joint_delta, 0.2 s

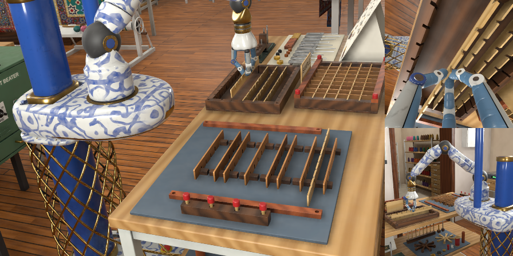R joints -62 44 -9 93 9 43 48, 355 417 76, 1 0 -100, 100 0 1, 0, tips 0 -11 146, 6 4 145, -5 4 145. Torso joints 579. Base. Camera 871 -1140 671, -39 81 -44, 92 38 -12

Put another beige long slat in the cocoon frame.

R516504512494511506485506t500516491i482489487m518488486
